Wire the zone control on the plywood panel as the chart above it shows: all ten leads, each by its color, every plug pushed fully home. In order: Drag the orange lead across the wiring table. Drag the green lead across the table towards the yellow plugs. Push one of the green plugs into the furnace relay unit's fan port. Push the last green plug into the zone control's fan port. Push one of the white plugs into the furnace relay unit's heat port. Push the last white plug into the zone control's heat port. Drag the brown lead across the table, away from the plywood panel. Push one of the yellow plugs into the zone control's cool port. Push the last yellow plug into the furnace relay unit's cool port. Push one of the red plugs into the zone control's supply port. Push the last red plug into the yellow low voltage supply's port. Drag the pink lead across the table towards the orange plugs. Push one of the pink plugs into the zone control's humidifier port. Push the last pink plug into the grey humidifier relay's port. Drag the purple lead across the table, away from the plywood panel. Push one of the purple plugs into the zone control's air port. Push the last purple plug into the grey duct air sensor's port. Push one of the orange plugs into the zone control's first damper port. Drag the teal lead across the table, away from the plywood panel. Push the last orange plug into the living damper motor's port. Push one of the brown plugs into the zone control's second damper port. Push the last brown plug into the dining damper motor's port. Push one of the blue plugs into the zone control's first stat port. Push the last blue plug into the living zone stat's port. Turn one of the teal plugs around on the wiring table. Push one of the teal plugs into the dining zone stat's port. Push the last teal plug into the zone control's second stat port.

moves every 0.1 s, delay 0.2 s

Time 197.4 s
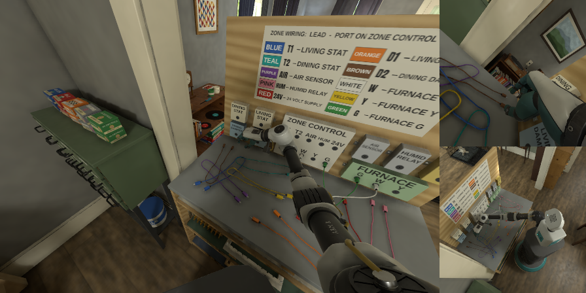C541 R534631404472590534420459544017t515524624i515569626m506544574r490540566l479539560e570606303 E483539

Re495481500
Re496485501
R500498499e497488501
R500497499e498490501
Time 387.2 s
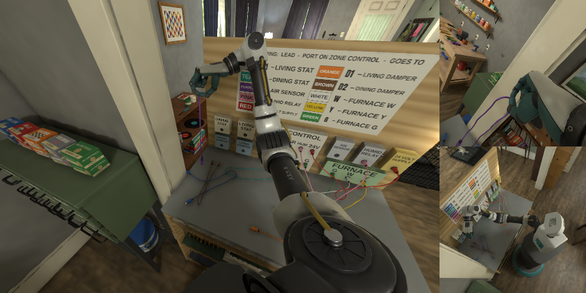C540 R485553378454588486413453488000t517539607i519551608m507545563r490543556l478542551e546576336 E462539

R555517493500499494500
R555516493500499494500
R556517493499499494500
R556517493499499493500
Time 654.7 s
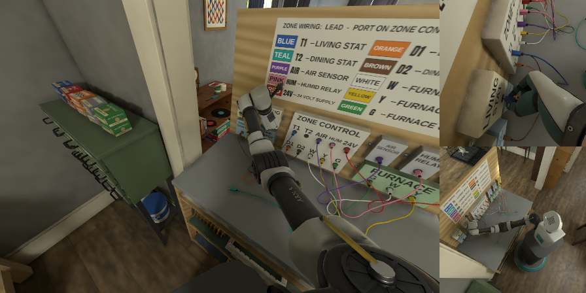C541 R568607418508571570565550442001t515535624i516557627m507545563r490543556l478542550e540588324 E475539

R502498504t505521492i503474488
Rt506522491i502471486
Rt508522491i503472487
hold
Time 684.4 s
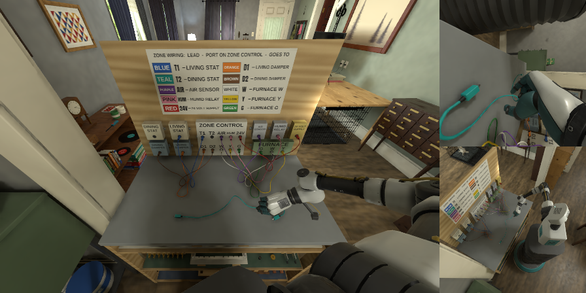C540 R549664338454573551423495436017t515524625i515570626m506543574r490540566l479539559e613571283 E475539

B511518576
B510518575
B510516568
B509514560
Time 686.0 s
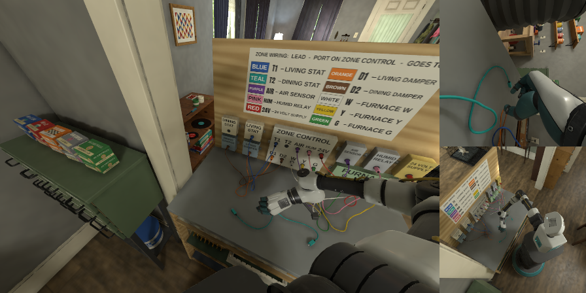C540 R550664338454573551423495436017t515524625i515570626m506543574r490540566l479539559e614570282 E475539

R486499495501492501500
R476499492501488501500
R470499492501487501500
R464500491501486500500
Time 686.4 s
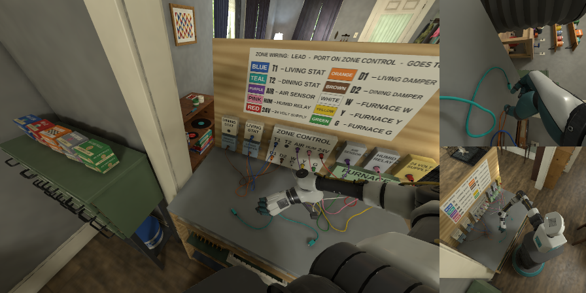C540 R548664337451572549426495433017t515524625i515570626m506543574r490540566l479539559e614574280 E475539

R461501492502485498500
R462501492502486497500
R466501494502489497500
R474503495501493497500
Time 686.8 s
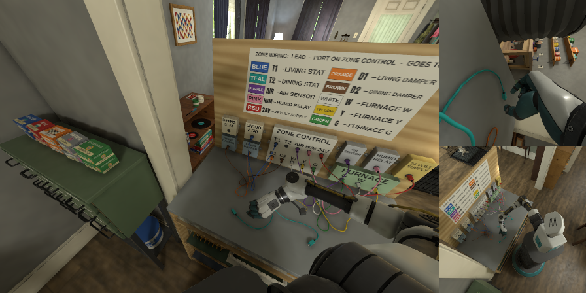C540 R536665334443571540440496420017t515524625i515570626m506543574r490540566l479539559e610592274 E475539

R482505495501495497500
R490504496
hold
hold
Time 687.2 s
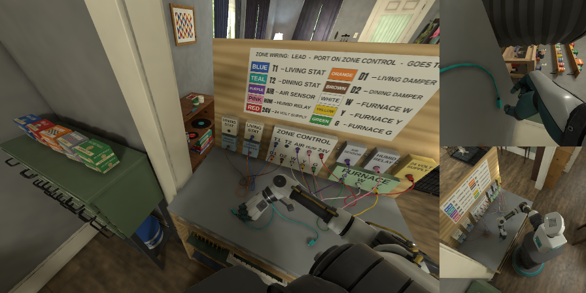C540 R525666331441573534449500414017t515524625i515570626m506543574r490540566l479539559e601608271 E475539

hold
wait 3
R498499500
hold
hold
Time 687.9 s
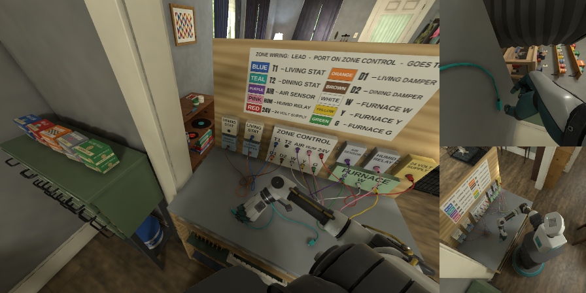C540 R524667331441573534450500413017t515524625i515570626m506543574r490540566l479539559e600610270 E475539

hold
R496501502500506500500
R493503503500512500500
R492504503500517500500
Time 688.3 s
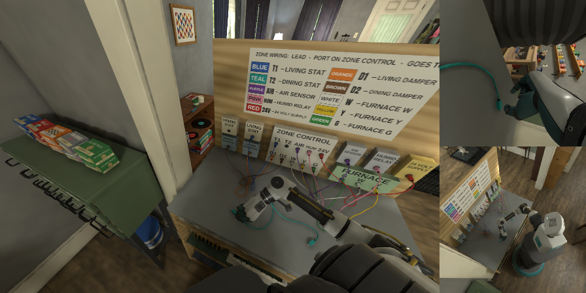C540 R524667331441573534450500414017t515524625i515570626m506543574r490540566l479539559e600610270 E475539

R492503504500518500500
R492503504500517500500
R491504504500517500500
R491504504500517500500
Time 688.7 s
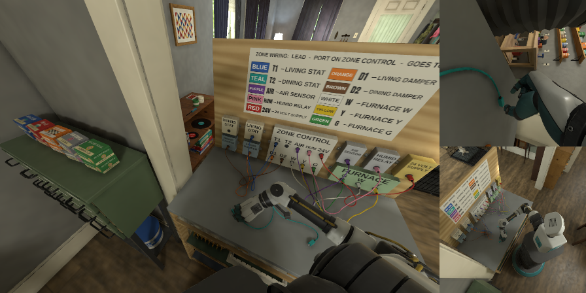C540 R522669333450573546433500426017t515524625i515570626m506543574r490540566l479539559e601610267 E475539

R491504504500516500500
R493509505501511500500
R494514504
R496515504
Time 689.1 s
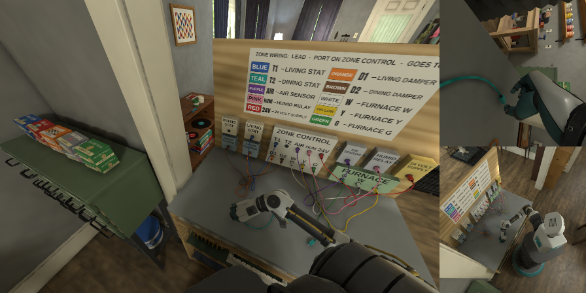C540 R520671335460574555419500442017t515524625i515570626m506543574r490540566l479539559e599614260 E475539

R497510502500500500500
R498505502
R499502500
R499501500
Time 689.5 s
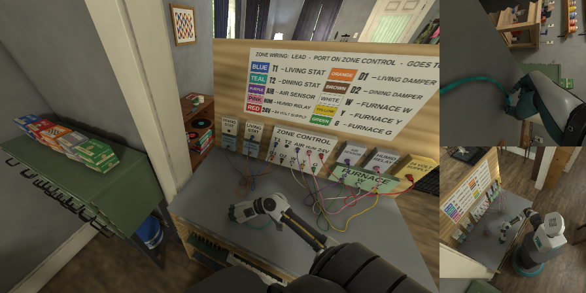C540 R519676336462573556417500444017t515524625i515570626m506543574r490540566l479539559e593620257 E475539

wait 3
Ri500499499
hold
Rt502500499
hold
hold
Rt501504500i500497500
Rt501503501i500497501
Rt501503501
Rt501504500i500495500
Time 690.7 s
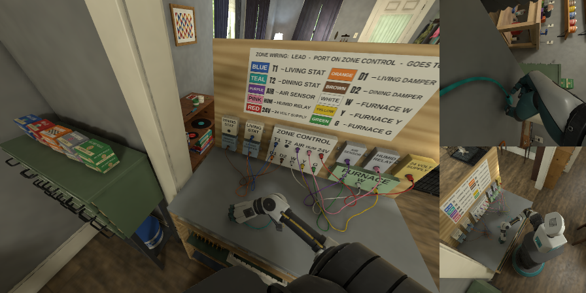C540 R518676337461573557417500444016t514525624i515569625m506543574r490540566l479539559e592621257 E475539

Rt501506500i501493500
Ri501493500
Rt501505500i501492500
Rt500505500i501491499
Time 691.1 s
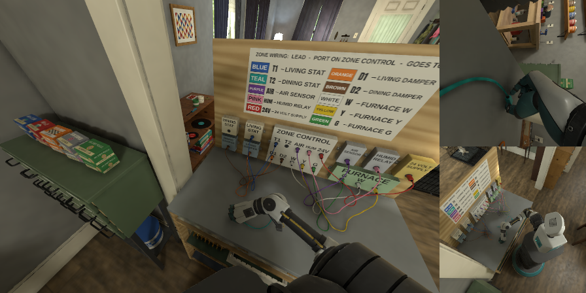C540 R518676336461573557417500444010t514529625i515565626m506543574r490540566l479539559e593621257 E475539

Rt500505500i501490499
Rt500505500i501490499
Rt500501500i501493499
Rt501508497i502488495m500500499r500500499
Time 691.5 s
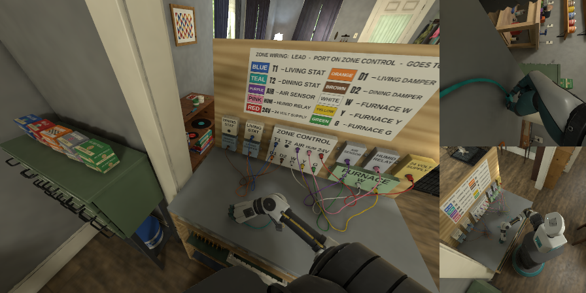C540 R518676336461573556417499444002t515534625i515560627m506543574r490540566l479539559e593621258 E475539

Rt502516494i503481492m500500497r500500497l501501498
Rt503521492i505477490
R501497500m500500497r500500497l501500497
R502490500m500500497r500500497l500500498
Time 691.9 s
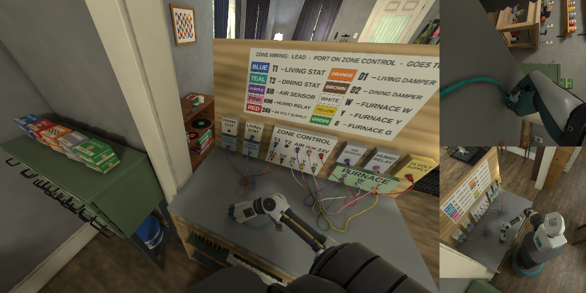C540 R518676337461573556417499444000t515536624i516558626m506543572r490540564l479539558e593621258 E475539

R501481504500502500500m500500497r500500497l500500498
R498473511500504501500t501514495i503483494m500500497r500500497l500500498
R493471524501507503500t501509497i502489496m500500497r500500497l500501498
R488472539501511504500m500500497l500501498
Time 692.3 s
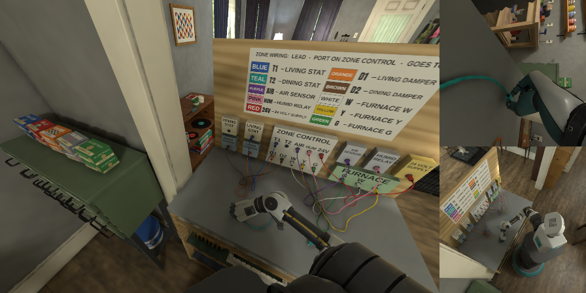C540 R519672337462573557416499445000t515536624i516558626m506544569r490540560l479539555e595618258 E475539

R485476549501514504500m500500497r500501498l500501498
R484476553500515505500i502489497m500500497l500501498
R485476554500515505500t501512496i502487496
R486474554501515505500t502514496i503485495m500501498r499501499l500501499
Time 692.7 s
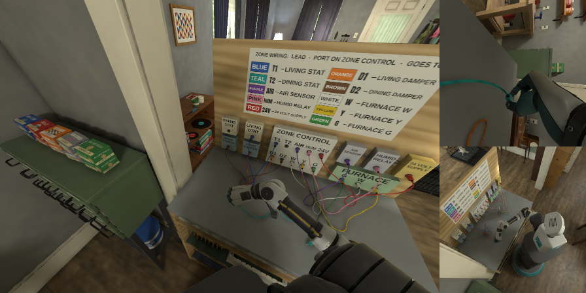C540 R515662352467571563410496458001t515535624i516558626m506544565r490541558l479541552e592620264 E475539

R486474552501515505500t502516495i503483494
R486472552501516505500t502518494i503481493r500501499
R486472552500516505500t502520492i502479491r500502499
R486471552500516505500t503521492i503478491
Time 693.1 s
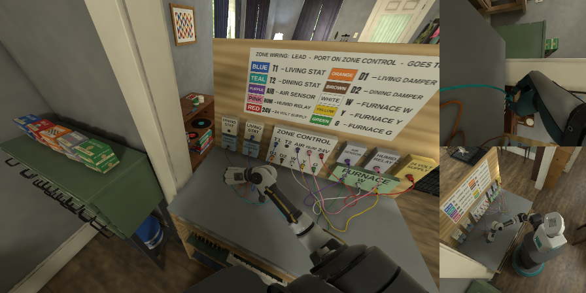C540 R511652373475569568404489476001t515535624i517558626m506545563r490542556l478542551e579626274 E475539

R486471552500516505500
R488470552500516505500t503520493i504479491
R489471552500517505500
R492472552500517505500
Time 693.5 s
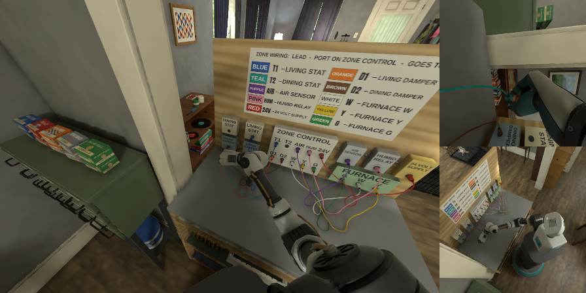C540 R507642393485568572402482496001t515535624i516557626m506545563r490543556l478542551e563628285 E475539

R495474553499518504500
R499476554499518503500
R504481551498518503500
R511488543499517502500
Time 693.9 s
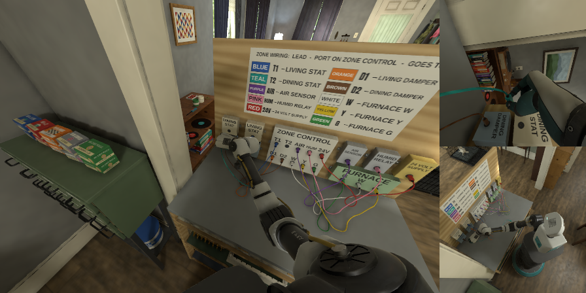C540 R505632414497569573405476518001t514535624i516557626m506545563r490543556l478542551e547623299 E475539

R515494533499514501500
R516498523499511500500
R512499514499508500500
hold
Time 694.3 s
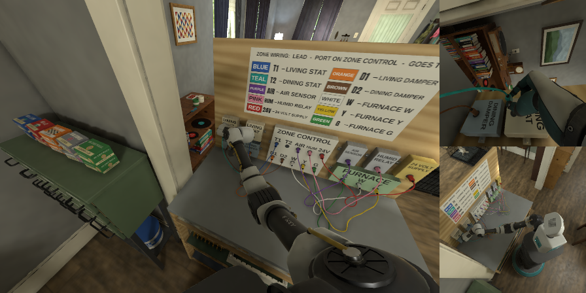C540 R509629429509571570411474537001t514535624i516557626m506545563r490543556l478542551e537613309 E475539

R501499500t504518494i503482493
Rt503512496i501488496
Rt503511497i501490497
hold
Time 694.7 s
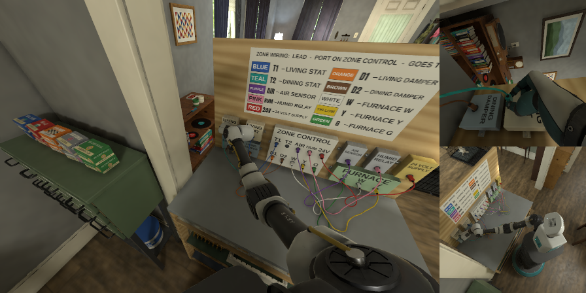C540 R512629432512571569413474542001t515535624i516557626m506545563r490543556l478542551e536611312 E475539

Rt502510497
Rt501510497
hold
hold
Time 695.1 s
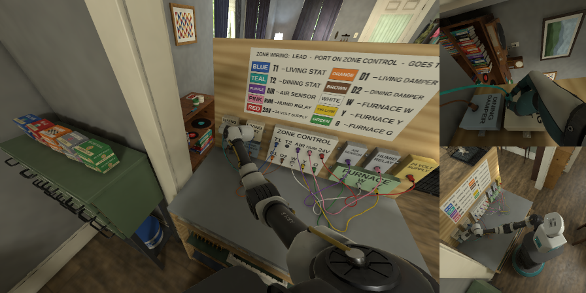C540 R512629432513571569413474542001t516535624i516558626m506545563r490543556l478542551e536611312 E475539

hold
R500497498
hold
R500497498
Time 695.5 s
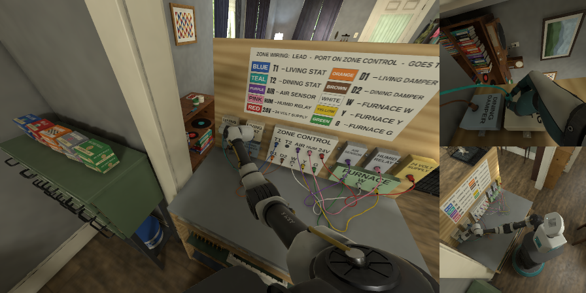C540 R512629432513571569413474542001t516535624i516558627m506545563r490543556l478542551e536611312 E475539

hold
hold
hold
hold
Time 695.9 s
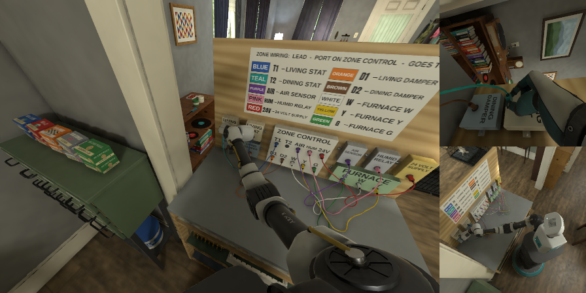C540 R512629432513571569413474542001t516535624i516558627m506545563r490543556l478542551e536611312 E475539

R501497501500499500500t500511496i502487495
R503496503500498500500t500512496
R505495505500497500500t501512496
R505496505500497500500i502488496
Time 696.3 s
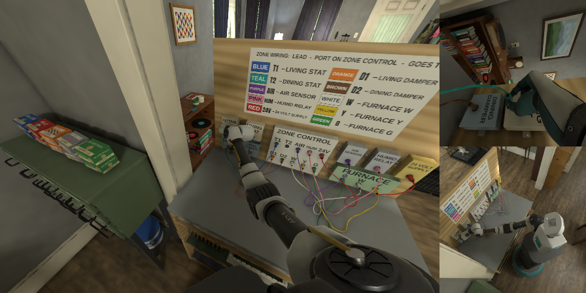C540 R512629433512571569413474542001t515535624i516558626m506545563r490543556l478542551e536611312 E475539

R504496505
R502497504
R502498505
R502497505
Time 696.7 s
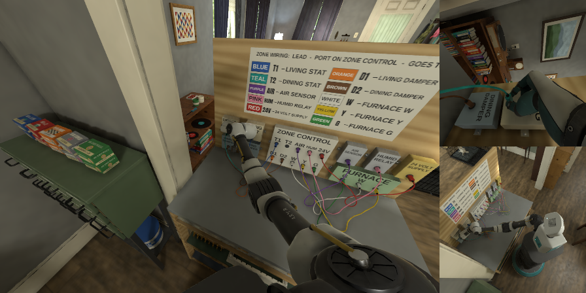C540 R514628435510571570412474539001t515535624i516558626m506545563r490543556l478542551e537607314 E475539

R503498505500499500500
R503498504
R503497504501498500500t501514496i502486496
R503497504t500516494i503484494
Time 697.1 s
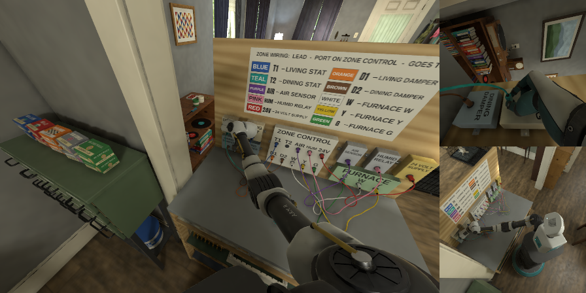C540 R515629437509571569411474538001t516535624i516558626m506545563r490543556l478542551e537604317 E475539

R504497504t500518494i504481493
R504497505501499500500t500520493i504479491
Rt499522491i502476489
Rt499524490i499475488
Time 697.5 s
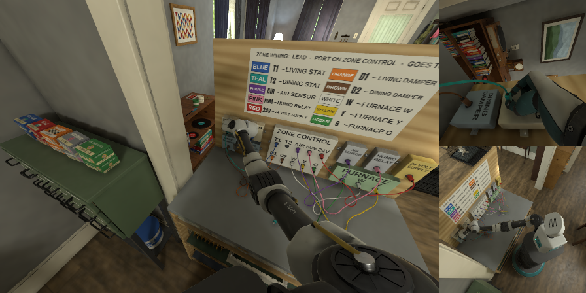C540 R516628439508571570411474537001t518536624i519558627m506545563r490543556l478542551e538602319 E475539

hold
hold
hold
hold
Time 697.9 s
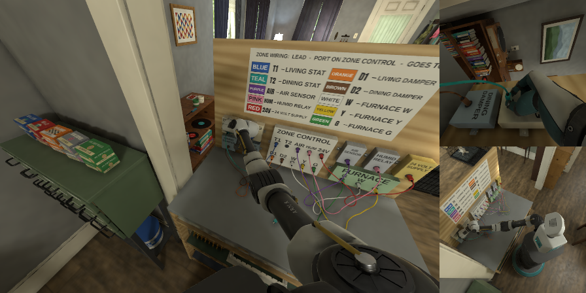C540 R516628439507571570410474536000t517536624i517557626m506545563r490543556l478542551e538601320 E475539

hold
hold
hold
R502498501502499499500
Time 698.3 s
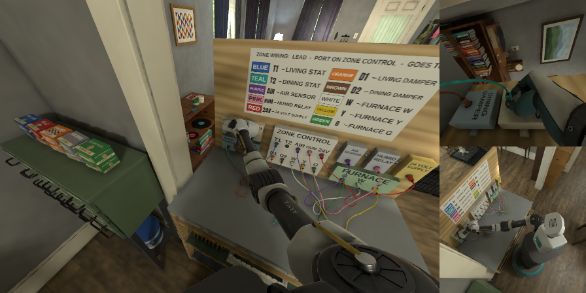C540 R516628439507571570410474536000t517536624i516557626m506545563r490543556l478542551e538601320 E475539

R502499499502498498500
R502499500503498498500
R502499501
R503498502
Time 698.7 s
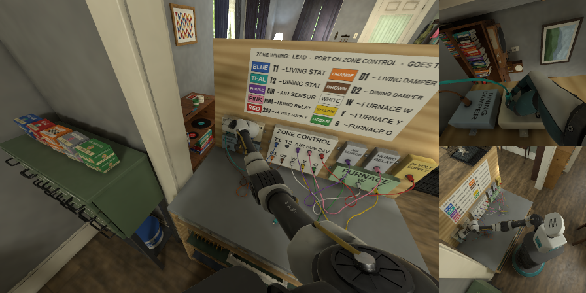C540 R516628439507570571409474534000t517536624i516558626m506545563r490543556l478542551e539602319 E475539

R503498503
R504498504
R504498506
hold
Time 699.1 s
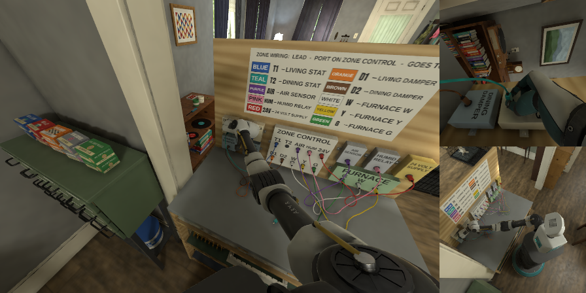C540 R516629439506569572409474533000t517536624i516558626m506545563r490543556l478542551e539602319 E475539

R504497505
Rt498523490
hold
hold
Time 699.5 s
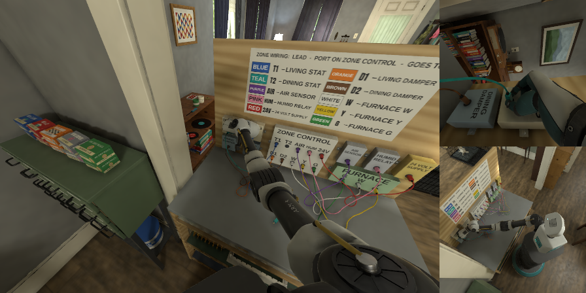C540 R516629440506569572409474533000t518536624i516558626m506545563r490543556l478542551e539600320 E475539

hold
hold
hold
E498500
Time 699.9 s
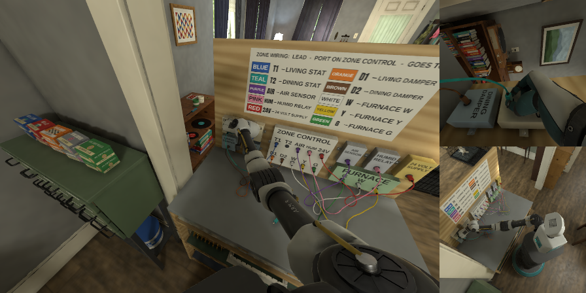C540 R516629440506569572409474533000t517536624i516558626m506545563r490543556l478542551e539600320 E475539

E482500
E452500
Rt497523491i504474488 E418500
E392500
E382500
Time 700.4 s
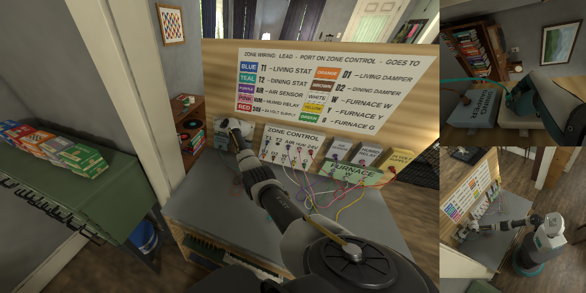C540 R495629441499569572406474523000t517536624i516558626m506545563r490543556l478542551e529600323 E470539

E392500
E422500
hold
hold
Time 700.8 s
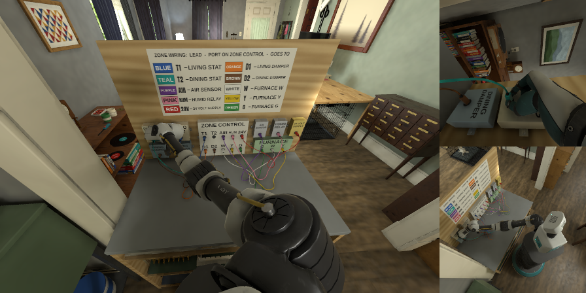C540 R399628415467569564406474479000t517536624i517558626m506545563r490543556l478542551e483600325 E443539

hold
hold
hold
hold
hold
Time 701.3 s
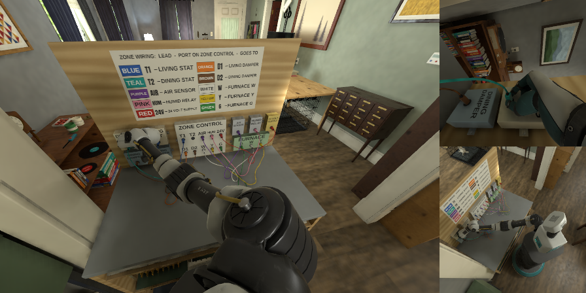C540 R380628403460569560408474469000t517536624i517558626m506545563r490543556l478542551e472600323 E437539

R501498501t498512496i501486495
R501498499500500500500t501500500i500499500
R501498498t500498500i500502500
R501497496t500496500i500504500
R503493492t499490500i500510499m500500502r500499502l500499501
R505487487501499500500t498489500i498512498m500497504r500496503l500500503
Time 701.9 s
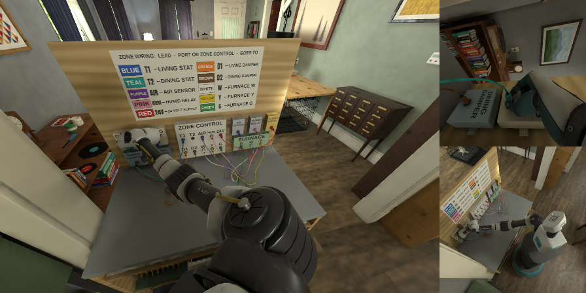C540 R381628403460569560408474470003t518534624i517560627m506545563r490543556l478542551e473601322 E437539

R508482481t498493500i498507499m500498508r500499505l500499504
R512479477499499500500t499498500m500499507r500499503l501497504
R520479474496500500500t499500500i499499500m500501506r500500502l501498505
R528481477492500499500m500500502r500501504
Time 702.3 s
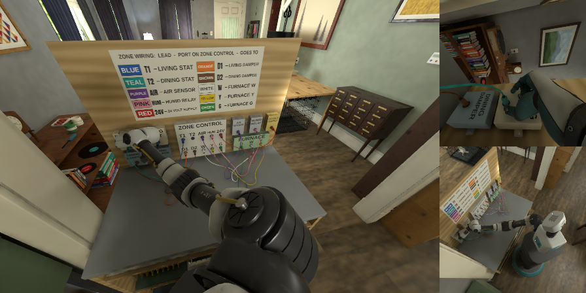C540 R383624398460569560409474469018t516524624i515571625m506542569r490541560l478541555e476605320 E437539

R537487485487499497500m500501502r500501504
R542493493483498496500i500499500r500500502l500500501
R545497498480498495500r500499502l500500501
R546498499479499494500m500500501
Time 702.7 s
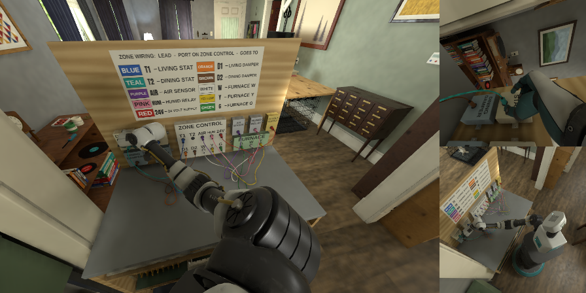C540 R393619390461576551408473471018t515524624i515570625m506543573r490541564l479539559e486612321 E437539

R546497500479499493500
R547497500479499493500
R547498499479499493500
R548499499480500493500
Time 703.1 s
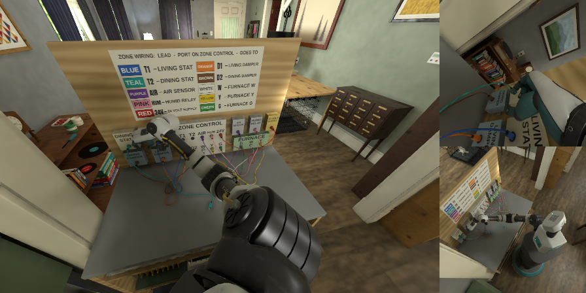C540 R410619389467590529407473477018t515524624i515570625m507543574r490540566l478539560e500609330 E437539

R548501500480501493500
R548501500480501493500
R549502499479501493500
R550502498480501493500
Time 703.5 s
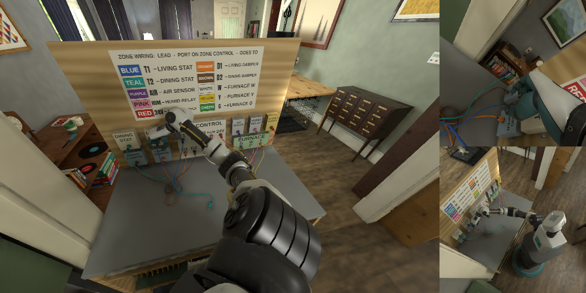C540 R428620388475597505404476484018t515524624i515570625m507543574r490540566l478539560e515601337 E437539

R551502499480502493500
R551502499481502494500
R552503499480503494500
R553504500480504494500
